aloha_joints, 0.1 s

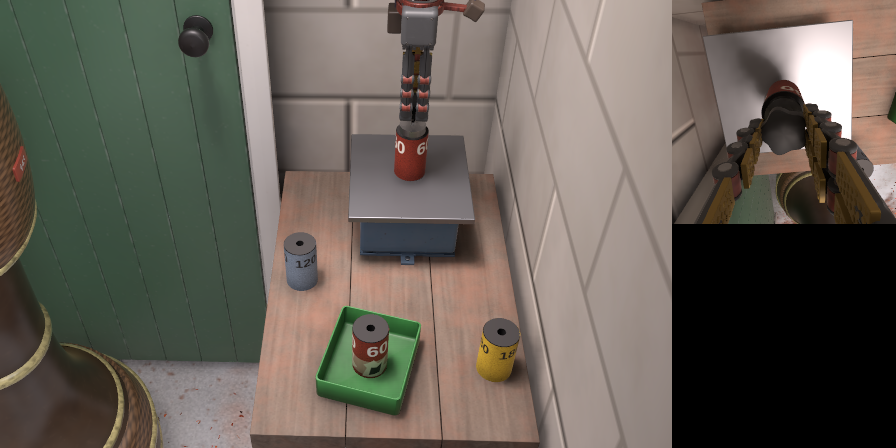R joints -2 61 14 44 0 60 -167, 843 34 277, 1 0 -100, -18 -98 0, 38. Torso joints 388. Camera 641 -971 976, 5 72 -69, 100 -8 -1
[-0.041, 1.058, 0.250, 0.773, -0.004, 1.046, -2.920, 0.29, 0.388]

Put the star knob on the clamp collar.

[-0.041, 1.067, 0.251, 0.768, -0.004, 1.040, -2.920, 0.21, 0.388]
